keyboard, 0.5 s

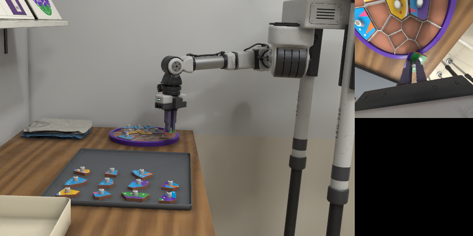R -12 375 1650, 0 100 0, 74 0 67, 11. Base. Camera 1184, 1 20 98, 100 -4 0

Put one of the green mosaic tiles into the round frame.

> a1 f4 w61 x11
